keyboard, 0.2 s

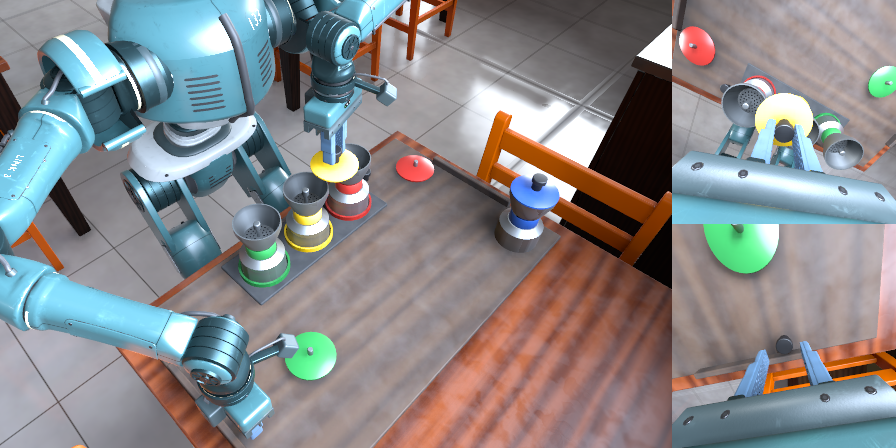R -136 729 262, 0 100 0, 71 0 -70, 44. L -4 571 659, 0 100 0, -49 0 -87, 24. Base. Camera 793, 0 76 65, 100 0 0

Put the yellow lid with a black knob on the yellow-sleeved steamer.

L> a32 s9 x24
